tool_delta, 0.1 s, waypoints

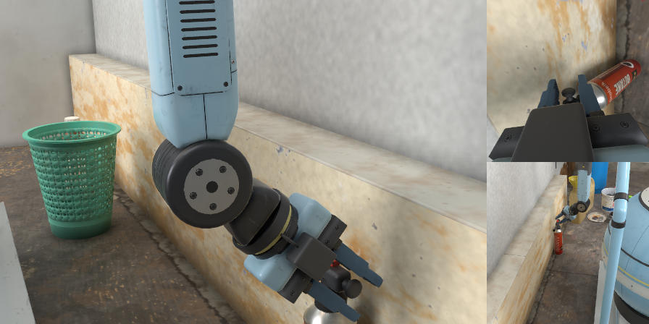R 120 302 534, 72 66 20, -59 74 -32, 34. Camera 557, 0 28 96, 100 1 0

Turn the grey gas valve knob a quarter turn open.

R501500500488501498500
